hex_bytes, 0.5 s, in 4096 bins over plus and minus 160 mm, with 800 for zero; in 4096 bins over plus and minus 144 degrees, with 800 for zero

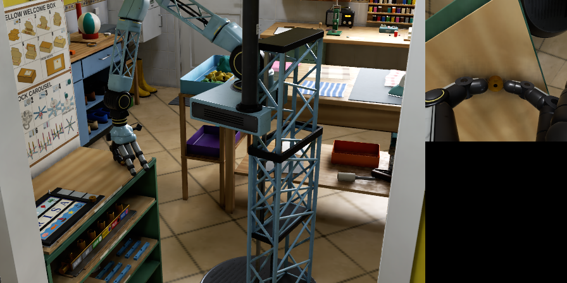R -376 962 2001, 2 100 -2, 64 -3 -77, 25, tips 0 -25 158, 30 125 157, 0 22 160, -30 124 157. Base. Camera 978, 0 40 92, 100 1 0

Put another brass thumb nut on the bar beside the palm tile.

7FD7F9806800800800F7780081F7ED8007C582E80078B7D28007BC83B800800800
